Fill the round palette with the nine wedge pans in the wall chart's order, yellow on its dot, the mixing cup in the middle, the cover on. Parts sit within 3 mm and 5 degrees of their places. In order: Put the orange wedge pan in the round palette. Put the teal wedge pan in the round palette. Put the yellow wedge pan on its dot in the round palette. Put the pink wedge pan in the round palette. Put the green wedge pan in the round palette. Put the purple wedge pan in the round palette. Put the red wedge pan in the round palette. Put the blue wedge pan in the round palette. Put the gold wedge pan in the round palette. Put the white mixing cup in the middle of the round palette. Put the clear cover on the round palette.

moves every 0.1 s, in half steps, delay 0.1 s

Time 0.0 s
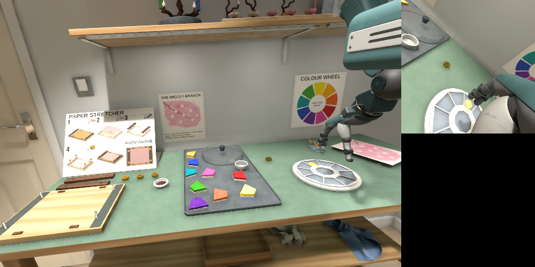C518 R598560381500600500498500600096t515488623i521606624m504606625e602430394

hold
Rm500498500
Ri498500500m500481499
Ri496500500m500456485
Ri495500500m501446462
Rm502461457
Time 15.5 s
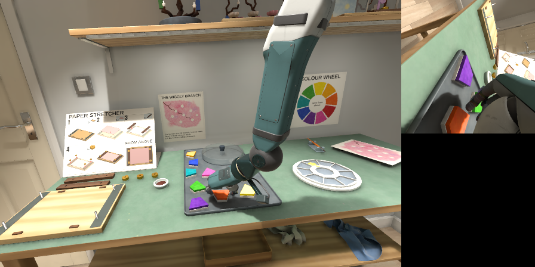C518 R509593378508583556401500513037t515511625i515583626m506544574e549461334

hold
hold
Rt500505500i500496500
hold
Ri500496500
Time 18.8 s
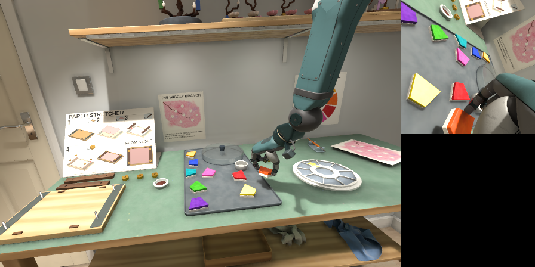C518 R557579392518597516435500576027t516517625i515574625m506544567e577442341

R615500534501524497500
R614500532501526497500
R615500534502526499500
R615500534501524497500
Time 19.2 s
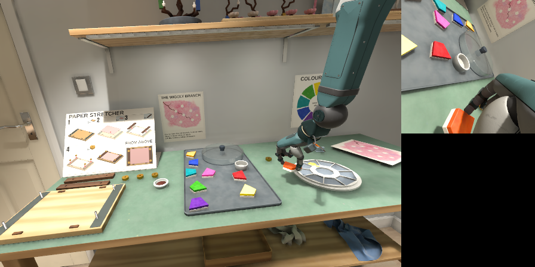C518 R581579398522597513450500587027t516517625i515574625m506544567e590442346

R615500534501524497500
R615498534501524497500
R616500531501524497500t499506499m500500499
R616500531501524497500
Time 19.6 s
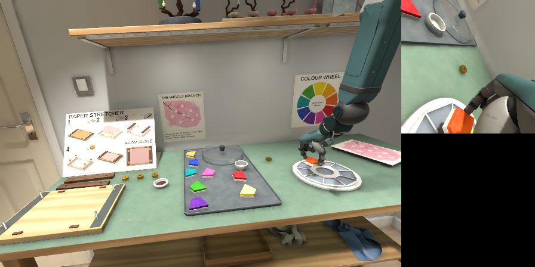C518 R603579404525596509465500594026t515517625i515574625m506544567e604443348

R613506530499524498500
R609514530499522498500
R587524523502516499500
R555532515502510499500
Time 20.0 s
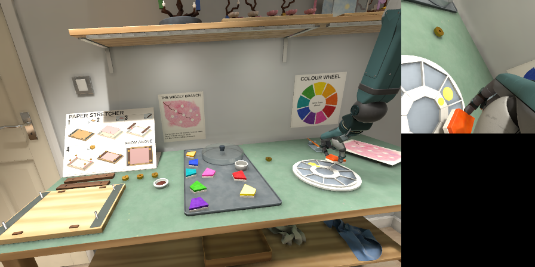C518 R626583410526596505481500598026t515518624i515574625m506544566e616447350

R528528506
R512514502
hold
R502500499500500500500
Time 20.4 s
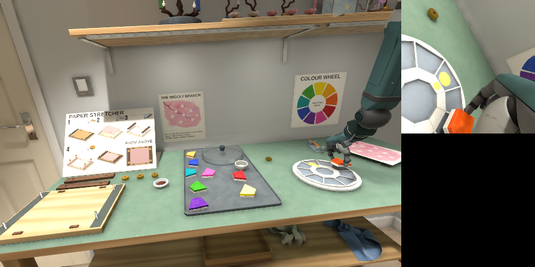C518 R628586411527596505482500598026t515518624i515574625m506544566e618451352

hold
R502506499
R503514501
R503522503
R503524501
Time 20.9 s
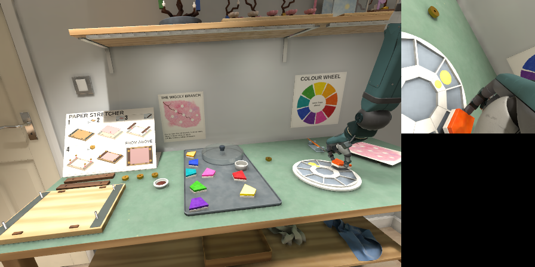C518 R628589411527596504482500598026t515518624i515574625m506544566e618453353

R502516499
hold
R500500500
hold
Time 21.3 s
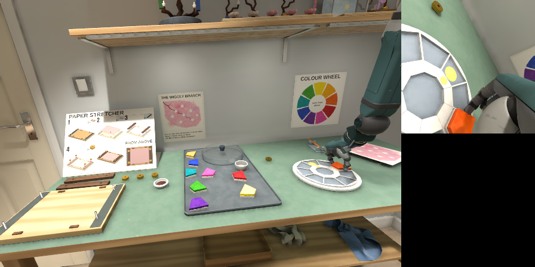C518 R629591411527596505482500598026t515518624i515574625m506544566e619455354

hold
Rt500503500i500497500
Rt500501500i500501500
Rt500498500i500502500
Rt500496500i500504500
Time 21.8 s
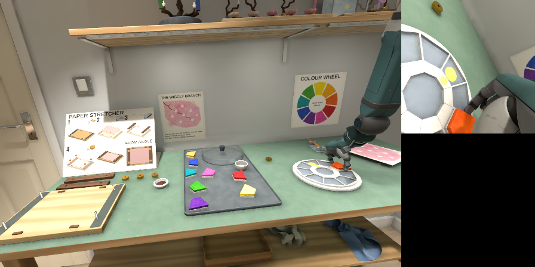C518 R629591411527596505482500598028t515517625i515576625m506544566e619455354

Rt500493500i500507500m500500502
Rt500495500m500500505
Ri500503500m500500506
Rt501500500
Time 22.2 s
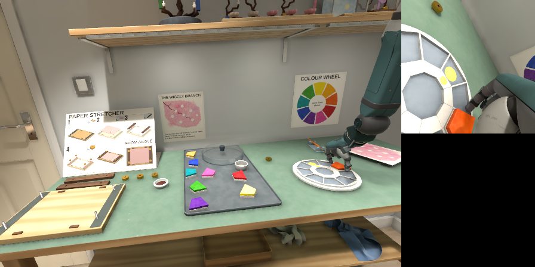C518 R629591411527596505482500598037t514511625i515582625m506544571e619455354

R500488500m500500503
R498468501501502502500
R481448501501502504500
R449434501501500508500
